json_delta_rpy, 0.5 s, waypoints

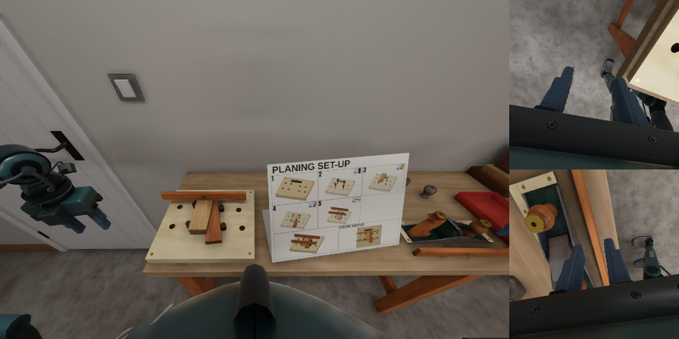R 333 -687 116, 1 1 -100, -100 2 -1, 26. L 349 422 152, 0 0 -100, 18 -98 0, 50. Base. Head 0 41. Camera 113 0 553, 75 0 -66, 0 -100 0

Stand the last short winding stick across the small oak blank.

{"right": {"position": {"x": 0.9, "y": -21.2, "z": -38.6}, "rotation": {"roll": -1.0, "pitch": 0.0, "yaw": 0.0}}, "left": {"position": {"x": 0.1, "y": 0.1, "z": -0.1}}, "base": {"forward": 0.0, "left": 0.3, "turn_left": 0.0}}
